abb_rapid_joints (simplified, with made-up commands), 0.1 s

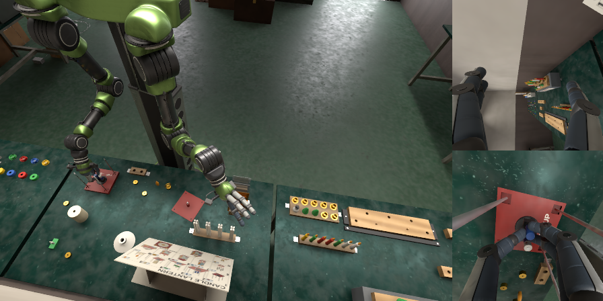R joints -9 -27 112 17 -54 151, 328 -161 70, -7 -4 -100, -85 -53 8, 3, tips 0 -10 145, 12 9 146, -12 11 146. L joints 59 -5 132 -1 -85 0, 339 664 411, 49 86 -14, -7 -12 -99, 126, tips 0 75 145, 12 -74 147, -12 -74 147. Torso joints 732. Base. Camera 618 694 1176, -54 -21 -81, -40 92 3
T_ROB_R: MoveAbsJ [-8.6,-26.6,112.3,16.6,-53.6,150.8], v10, fine, tool0;
T_ROB_R: g_MoveTo 3.2;
T_ROB_R: Set_thumb [0.0,-10.3,145.4];
T_ROB_R: Set_index [11.5,9.5,146.3];
T_ROB_R: Set_middle [-11.5,10.6,146.2];
T_ROB_L: MoveAbsJ [59.4,-5.0,132.0,-0.6,-85.2,0.4], v10, fine, tool0;
T_ROB_L: g_MoveTo 126.1;
T_ROB_L: Set_thumb [0.0,75.2,145.4];
T_ROB_L: Set_index [11.5,-74.1,146.5];
T_ROB_L: Set_middle [-11.5,-74.1,146.5];
Set_torso [731.8];
Set_base [0.0,0.0,0.0];

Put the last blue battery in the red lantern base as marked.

T_ROB_R: MoveAbsJ [-8.6,-26.6,112.2,16.7,-53.6,150.8], v10, fine, tool0;
T_ROB_R: g_MoveTo 5.4;
T_ROB_R: Set_thumb [0.0,-12.2,145.4];
T_ROB_R: Set_index [11.5,12.0,146.4];
T_ROB_R: Set_middle [-11.5,12.6,146.2];
Set_base [0.1,-0.1,0.0];
